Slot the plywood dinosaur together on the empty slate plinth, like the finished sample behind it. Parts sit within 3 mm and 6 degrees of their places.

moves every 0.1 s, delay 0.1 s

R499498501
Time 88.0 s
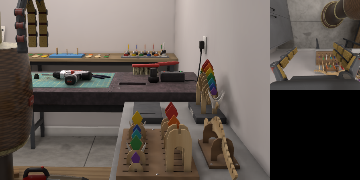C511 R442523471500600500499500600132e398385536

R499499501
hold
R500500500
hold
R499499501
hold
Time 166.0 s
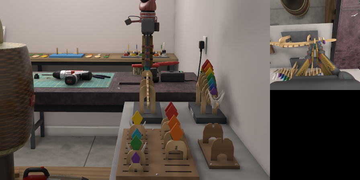C511 R513553661499600500502500600005e443416620

R498504499
R498504499501500500500
R499504499
R499505499
R499505498
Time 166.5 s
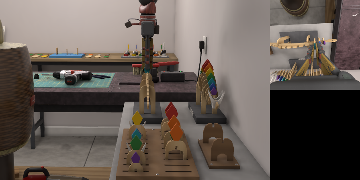C511 R513556661499600501502499600005e444417620

R498505498
R499504499
R499504499
R499502499
hold
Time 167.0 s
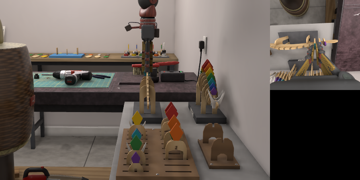C511 R513560661499600501502499600005e445420621

hold
hold
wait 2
R499500499
R499502499500500500510
R499502499500500500507
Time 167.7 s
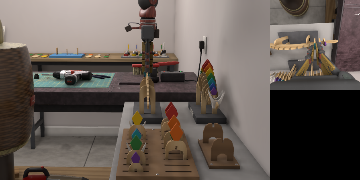C511 R513561661499600501502499600005e446420621

R499499499
hold
hold
hold
hold
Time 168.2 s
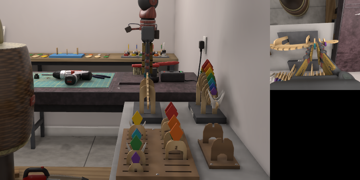C511 R513561661499600501502499600013e446420621

hold
hold
R499488499
R499478498
R500465492
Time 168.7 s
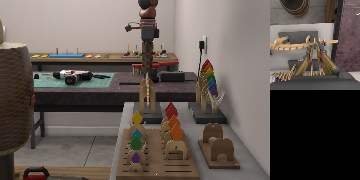C511 R513557661499600501502499600013e444418620

R499463482500500500505
R502474467
R503493452
R505506444
R506507444
